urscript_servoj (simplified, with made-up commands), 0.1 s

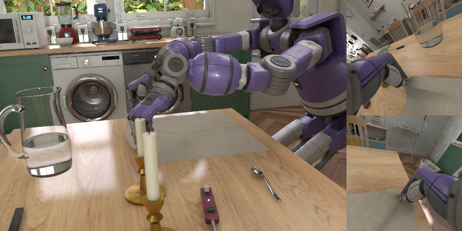R joints 123 -3 -89 52 -134 73 -79, 730 76 52, 19 24 -95, 84 -55 3, 0, tips 15 38 126, 17 51 126, 7 44 68, -10 41 60. L joints 110 41 -58 56 35 -69 51, 741 426 55, 10 8 -99, -78 -61 -13, 0, tips 15 -39 125, 16 -52 126, 7 -45 63, -10 -43 56. Torso joints 244. Camera 795 1202 375, -17 -94 -30, -98 19 -4
right: servoj([2.1522, -0.0574, -1.5595, 0.8995, -2.3342, 1.2732, -1.3832])
right: rq_move(255)
right: set_thumb([0.015, 0.038, 0.126])
right: set_index([0.017, 0.051, 0.126])
right: set_middle([0.007, 0.044, 0.068])
right: set_ring([-0.010, 0.041, 0.060])
left: servoj([1.9235, 0.7168, -1.0198, 0.9724, 0.6034, -1.2028, 0.8955])
left: rq_move(255)
left: set_thumb([0.015, -0.039, 0.125])
left: set_index([0.016, -0.052, 0.126])
left: set_middle([0.007, -0.045, 0.063])
left: set_ring([-0.010, -0.043, 0.056])
set_torso([0.244])

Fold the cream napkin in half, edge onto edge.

right: servoj([2.1742, -0.0279, -1.5591, 0.9802, -2.3214, 1.3130, -1.3965])
right: set_thumb([0.016, 0.048, 0.123])
right: set_index([0.018, 0.044, 0.123])
left: servoj([1.9072, 0.7809, -1.0031, 1.0828, 0.6359, -1.2286, 0.8737])
left: rq_move(254)
left: set_thumb([0.016, -0.051, 0.121])
left: set_index([0.018, -0.042, 0.123])
